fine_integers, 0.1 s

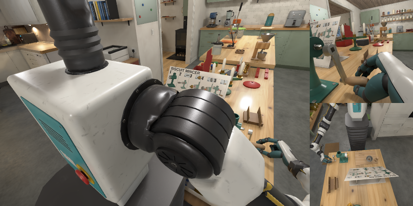R 482 -370 909, 29 76 -57, 89 0 45, 16, tips 15 30 124, 24 61 125, 6 62 125, -10 43 56, -22 42 51. Base. Camera -132 -232 1492, 66 50 -56, 56 -83 -8
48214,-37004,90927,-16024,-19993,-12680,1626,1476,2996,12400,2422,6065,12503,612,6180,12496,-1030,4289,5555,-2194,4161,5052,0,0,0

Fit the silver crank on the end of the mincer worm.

48174,-36262,90956,-15991,-19984,-12713,126,2019,6124,11090,2072,4281,11723,513,4603,11799,-1044,4316,5520,-2121,4077,5110,0,-9,0
